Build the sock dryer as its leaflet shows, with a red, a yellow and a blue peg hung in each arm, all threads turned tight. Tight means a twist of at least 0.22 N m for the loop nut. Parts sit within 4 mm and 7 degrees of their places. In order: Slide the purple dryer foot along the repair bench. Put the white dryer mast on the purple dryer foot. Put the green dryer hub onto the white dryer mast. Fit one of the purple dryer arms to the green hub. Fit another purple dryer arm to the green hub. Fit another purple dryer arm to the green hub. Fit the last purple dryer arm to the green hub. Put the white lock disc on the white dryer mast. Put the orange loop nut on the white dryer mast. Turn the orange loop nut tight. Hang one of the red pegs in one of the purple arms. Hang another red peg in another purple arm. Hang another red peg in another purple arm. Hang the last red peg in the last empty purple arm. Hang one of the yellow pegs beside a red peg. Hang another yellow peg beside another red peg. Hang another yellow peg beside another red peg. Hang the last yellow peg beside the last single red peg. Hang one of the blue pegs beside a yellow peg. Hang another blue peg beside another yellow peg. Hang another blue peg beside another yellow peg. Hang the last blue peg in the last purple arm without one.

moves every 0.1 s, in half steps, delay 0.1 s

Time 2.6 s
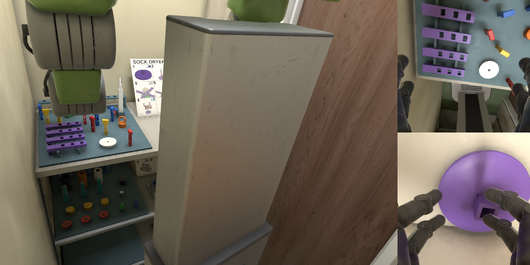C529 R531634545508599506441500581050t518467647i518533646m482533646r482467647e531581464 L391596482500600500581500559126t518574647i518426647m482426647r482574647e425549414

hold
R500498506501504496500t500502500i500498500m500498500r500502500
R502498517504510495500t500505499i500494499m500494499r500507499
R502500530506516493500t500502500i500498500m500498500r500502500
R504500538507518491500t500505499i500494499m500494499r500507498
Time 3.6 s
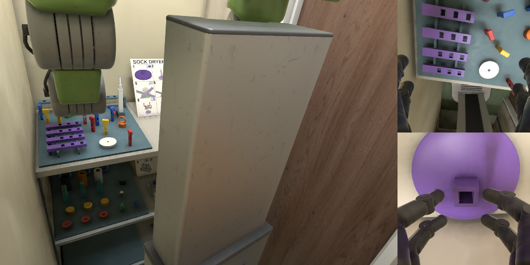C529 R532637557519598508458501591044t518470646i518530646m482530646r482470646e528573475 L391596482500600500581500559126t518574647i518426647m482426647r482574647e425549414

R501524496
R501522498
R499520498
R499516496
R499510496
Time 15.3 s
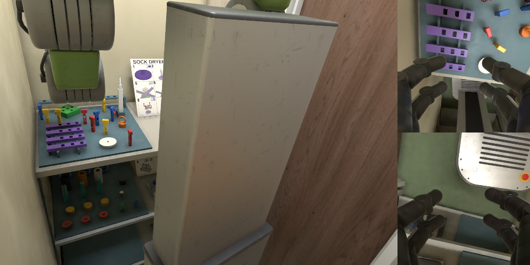C529 R512699437512598483430497429050t518467647i518533647m482533647r482467647e545594399 L391588481500600500581500559042t518529646i518471647m482471647r482529647e425542414

B502497499
B507489495
B515478490
B523466484
B529457480
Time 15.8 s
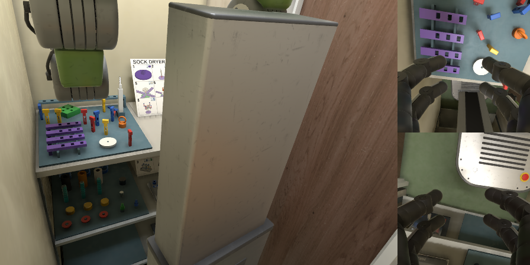C529 R517699445512598484428497430050t518467647i518533647m482533647r482467647e549594407 L397587491500600501583499556042t518529646i518471647m482471647r482529647e429541425

B532450477
B534447476
B534448477
B532452478
B527458481
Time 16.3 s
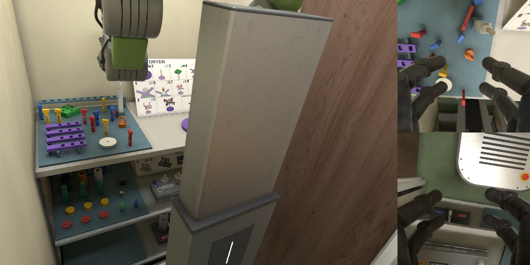C529 R534699472510598482423496436050t518467647i518533647m482533647r482467647e561594428 L419588529500600499587501550042t518529646i518471647m482471647r482529647e443542454

B521467485
B514479490
B507490495
hold
hold
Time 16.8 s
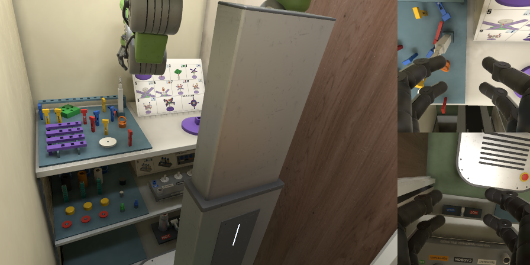C529 R544699485510598481421496439050t518467647i518533647m482533647r482467647e571594441 L431588546500600500589501546042t518529646i518471647m482471647r482529647e454542473

hold
hold
hold
hold
hold
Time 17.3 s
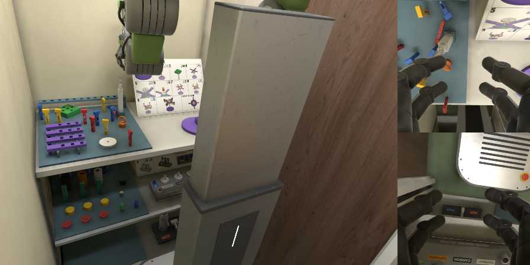C529 R544699484510598482421497439050t518467647i518533647m482533647r482467647e571594442 L430588545500600500589500546042t518529646i518471647m482471647r482529647e454541473

hold
hold
hold
L497494494498500500500
L493490491496500498500
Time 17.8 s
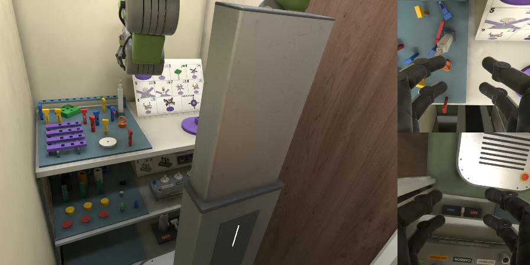C529 R544699484510598482421497439050t518467647i518533647m482533647r482467647e571594441 L430588545500600499589500546042t518529646i518471647m482471647r482529647e454541473

L484496486493500495500
L477512477489500494500
L472534470487498492500
L468554468487498492500
L471570472489500493500
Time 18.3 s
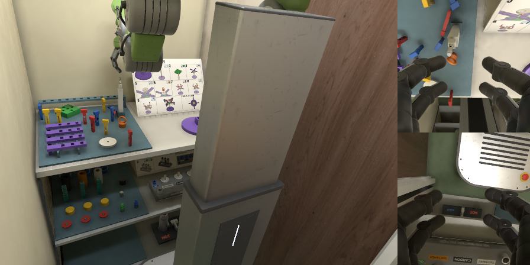C529 R544699484510598482421497439050t518467647i518533647m482533647r482467647e571594442 L424594539506599490588500547042t518529646i518471647m482471647r482529647e449540474

L480578479491500495500
L491574489494500497500
L499560496
L500542498
L501524496
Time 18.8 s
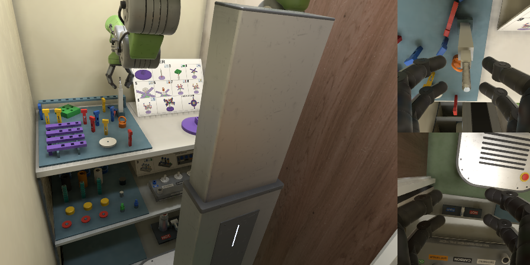C529 R544699484510598482421497439050t518467647i518533647m482533647r482467647e571594441 L421611537509598484588500547042t518529646i518471647m482471647r482529647e446546475

L501510496
hold
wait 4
L502498498
hold
L502498498
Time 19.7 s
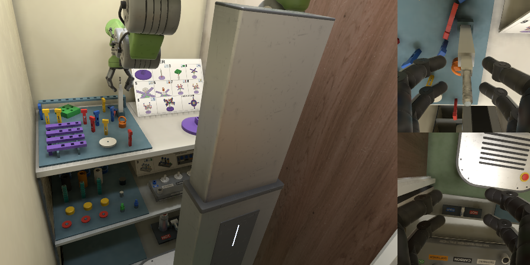C529 R544699484510598482421497439050t518467647i518533647m482533647r482467647e571594441 L421612537508599485588500547042t518529646i518471647m482471647r482529647e447547475

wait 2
L502508498500498500500
L504518501500496500500
L502518500
L500512498
hold
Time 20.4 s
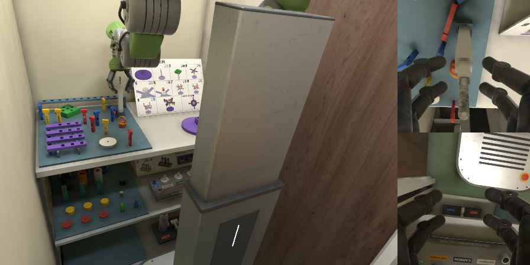C529 R544699484510598482421497439050t518467647i518533647m482533647r482467647e571594441 L422616537509598485587500549042t518529646i518471647m482471647r482529647e446548476

hold
hold
hold
Lt500496500i500505500m500505500r500495500
hold
Lt500496500i500505500m500505500r500495500
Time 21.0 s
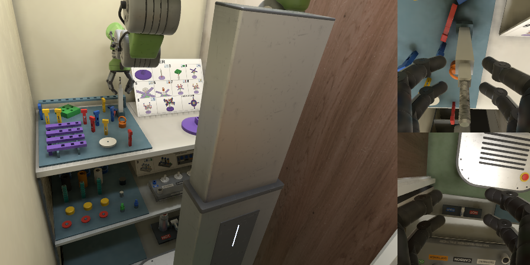C529 R544699484510598482421497439050t518467647i518533647m482533647r482467647e571594441 L422616537509599485587500549039t518527646i518473647m482473647r482527647e447548475

Lt500496500i500505500m500505500r500495500
Lt500496500i500505500m500505500r500495500
Lt500496500i500505500m500505500r500495500
Lt500496500i500505500m500505500r500495500
Lt500496500i500505500m500505500r500495500
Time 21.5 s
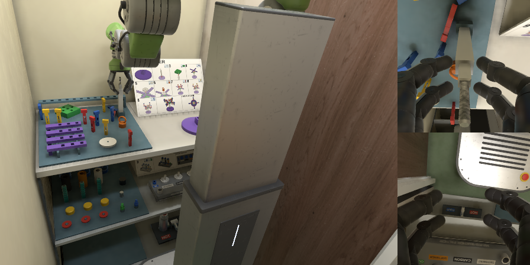C529 R544699484510598482421497439050t518467647i518533647m482533647r482467647e571594441 L421616537509599485587500549025t518521646i518480647m482480647r482520647e447548475

Lt500496500i500505500m500505500r500495500
Lt500496500i500505500m500505500r500495500
Lt500496500i500502500m500505500r500495500
Lt500501500i500500499m500505500r500495500
Li500500499m500505500r500495500
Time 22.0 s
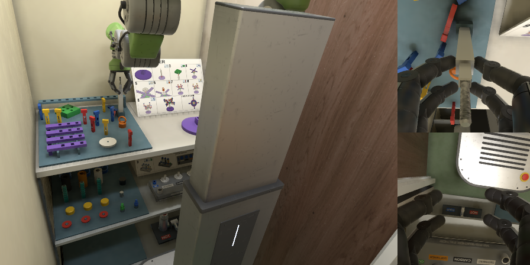C529 R544699484510598482421497439050t518467647i518533647m482533647r482467647e571594441 L421616537508599485587500549018t518517647i518484647m482486647r482514647e447548475

Lm500505500r500495500
Lm500505500r500495500
Lm500505500r500495500
Lt500489496i500515494m500514493r500486493
Lt500479491i500529486m500527483r500473483
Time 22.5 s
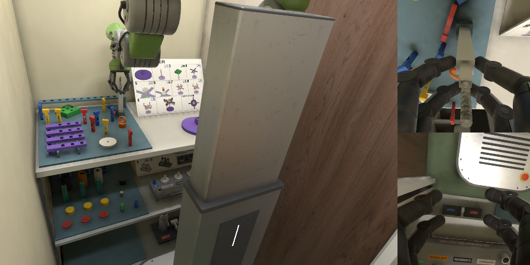C529 R544699484510598482421497439050t518467647i518533647m482533647r482467647e571594441 L421616537509598485587500549019t518519646i518484646m482493647r482507647e446548475

Lt500472486i500538477m500536473r500464473
hold
L502492498m500534475r500466475
L502484498
L500470498
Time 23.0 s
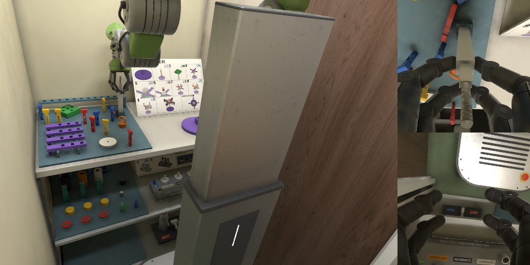C529 R544699484510598482421497439050t518467647i518533647m482533647r482467647e571594441 L422615537509598485587500549014t518516646i518486645m482495645r482505645e447548475

L501452496
L506446497
L519454496
L539468497500502500500
L565482498498506500500
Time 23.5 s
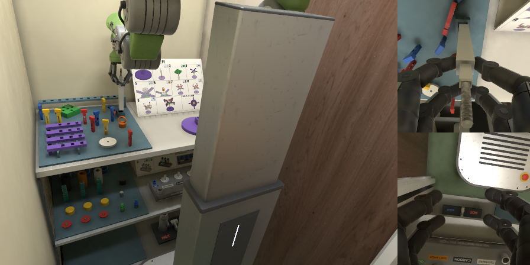C529 R544699484510598482421497439050t518467647i518533647m482533647r482467647e571594441 L424605537508599486587500549014t518516646i518486645m482495645r482505645e449545474

L593488500498508500500
L619490501498510500500
L631490501500510500500
L635488501500510500500
L637488502500510498500
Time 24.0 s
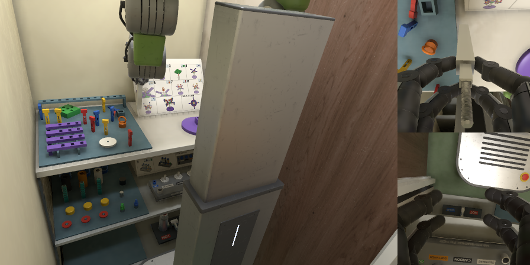C529 R544699484510598482421497439050t518467647i518533647m482533647r482467647e571594441 L451602538506599485591500541014t518516646i518486645m482495645r482505645e464547471

L637488502498510498500
L635490501498510498500
L635488501500512498500
L631488501500510498500
L623488500500510498500
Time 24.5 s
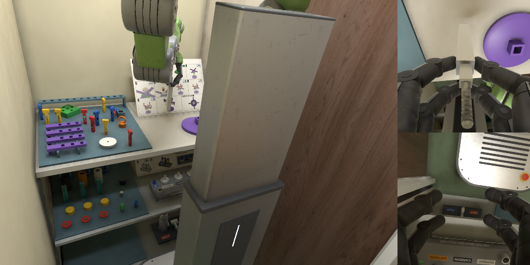C529 R544699484510598482421497439050t518467647i518533647m482533647r482467647e571594442 L487599539505599484595500532014t518516646i518486645m482495645r482505645e480547472

L603494499500508498500
L575502498500506500500
L547510498
L520516499502502498500
L504512497
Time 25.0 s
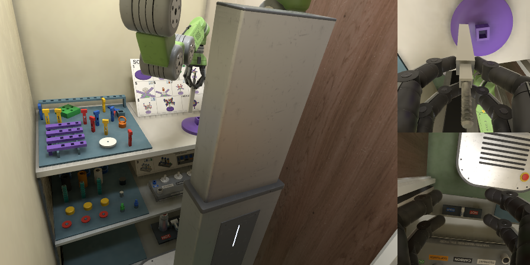C529 R544699484510598482421497439050t518467647i518533647m482533647r482467647e571594442 L509600539504598483596501527014t518516646i518486645m482495645r482505645e489547475

L499506496
hold
hold
hold
hold
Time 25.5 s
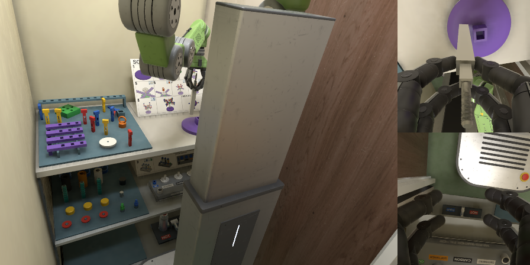C529 R544699484510598482421497439050t518467647i518533647m482533647r482467647e571594442 L509602539505599483596500526014t518516646i518486645m482495645r482505645e489548474

hold
L496498498
hold
L497498496
hold
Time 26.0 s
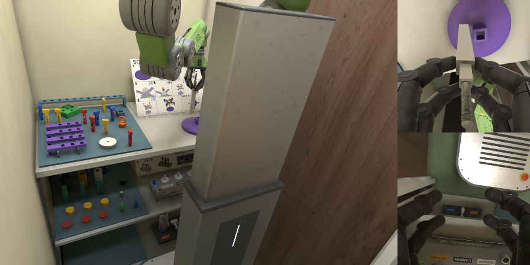C529 R544699484510598482421497439050t518467647i518533647m482533647r482467647e571594442 L508602539505599484596500526014t518516646i518486645m482495645r482505645e489548474

hold
L509500495500496500500
L519500494500492500500
L531502492502488498500
L540504489502484498500
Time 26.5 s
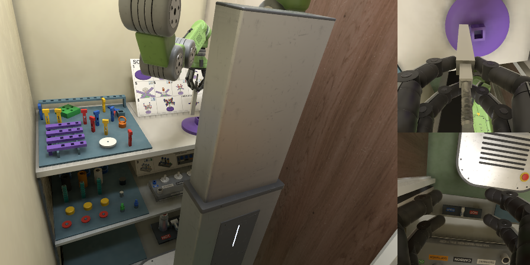C529 R544699484510598482421497439050t518467647i518533647m482533647r482467647e571594442 L512602538506599484595499532014t518516646i518486645m482495645r482505645e490549474

L540510487502484498500
L534510490502486498500
L523506493500490500500
L513504494500494500500
L506506497
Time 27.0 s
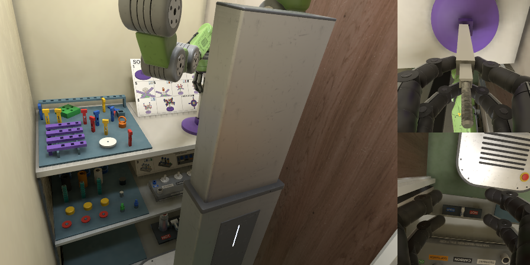C529 R544699484510598482421497439050t518467647i518533647m482533647r482467647e571594442 L520604537508599485591499541014t518516646i518486645m482495645r482505645e493552472

L501512496
L499512496
L499512496
hold
L500502498
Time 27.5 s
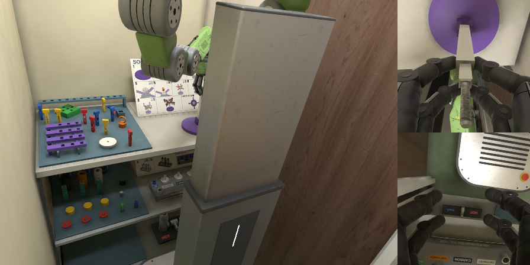C529 R544699484510598482421497439050t518467647i518533647m482533647r482467647e571594442 L520607537508599486591498542014t518516646i518486645m482495645r482505645e493554472

hold
hold
L499514496
L499528496
L499528496
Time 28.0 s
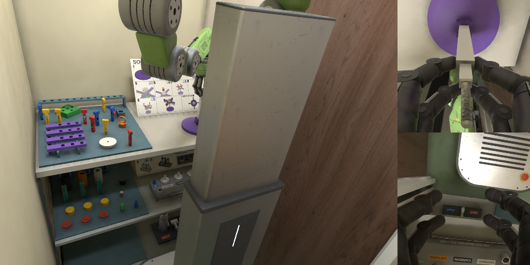C529 R544699484510598482421497439050t518467647i518533647m482533647r482467647e571594442 L520611536508599486591499542014t518516646i518486645m482495645r482505645e493556472

L498518498
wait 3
Lt500486494i500520491m500519489r500481489
Lt500500501i500501500m500501500r500499500
Lt500501500i500499500m500499500r500501500
Lt500502500i500499500m500499500r500501500
Li500499499m500499499r500501499
